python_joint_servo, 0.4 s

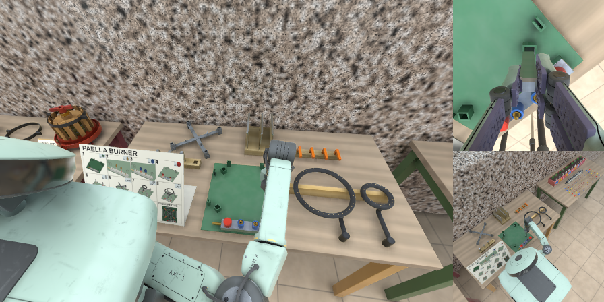R joints 114 101 -77 105 -76 100 38, 465 -407 128, 0 1 -100, -69 -72 -1, 15. Torso joints 612. Base. Camera 62 -330 785, 68 13 -72, 15 -99 -3
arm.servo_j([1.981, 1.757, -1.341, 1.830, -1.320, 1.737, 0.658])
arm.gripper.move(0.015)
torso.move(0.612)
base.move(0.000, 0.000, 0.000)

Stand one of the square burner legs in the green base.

arm.servo_j([1.979, 1.755, -1.350, 1.829, -1.327, 1.737, 0.653])
arm.gripper.move(0.000)
